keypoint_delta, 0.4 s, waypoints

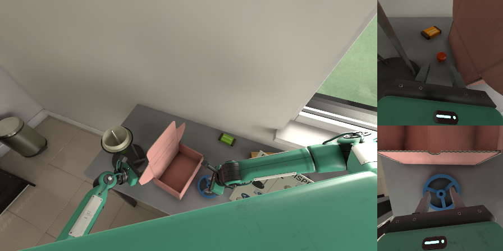R 94 824 264, -31 95 11, 34 0 94, 50. L -203 813 353, 60 55 58, 69 1 -72, 52. Base. Head -12 54. Camera 868, 0 81 59, 100 0 0

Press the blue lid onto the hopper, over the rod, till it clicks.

R501512501 L500500500 B500500500
